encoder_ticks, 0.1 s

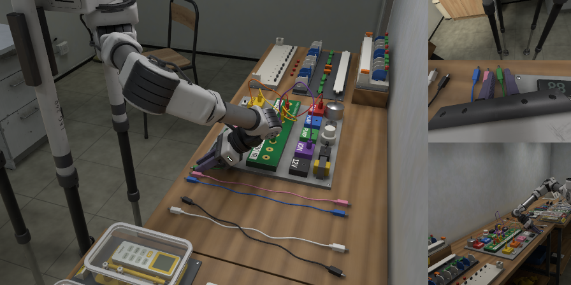R joints 54 97 -121 113 -62 98 -142, 497 -70 12, -75 -17 -64, -22 98 0, 22. Torso joints 642. Base. Camera 799 -908 677, -25 80 -55, 95 30 0
2667,3148,672,3332,1340,3159,437,22,642,0,0,2048

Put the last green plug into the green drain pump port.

2669,3148,672,3336,1334,3154,436,2,642,0,0,2048
